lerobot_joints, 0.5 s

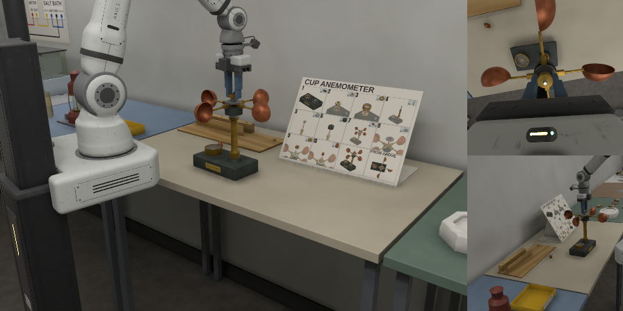R joints 6 11 122 0 47 170, 470 -44 263, 0 0 -100, 7 -100 0, 29. Torso joints 606. Base. Camera -444 -1187 594, 58 74 -34, 78 -63 -2
{"j1.pos": 6.0, "j2.pos": 11.5, "j3.pos": 121.6, "j4.pos": -0.3, "j5.pos": 47.0, "j6.pos": 170.1, "grip.pos": 26, "t1.pos": 606.2, "forward.pos": 0.0, "left.pos": 0.0, "turn_left.pos": 0.0}

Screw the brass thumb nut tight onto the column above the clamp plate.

{"j1.pos": 6.1, "j2.pos": 11.5, "j3.pos": 121.9, "j4.pos": -0.2, "j5.pos": 46.6, "j6.pos": 168.8, "grip.pos": 37, "t1.pos": 606.1, "forward.pos": 0.1, "left.pos": 0.0, "turn_left.pos": 0.0}
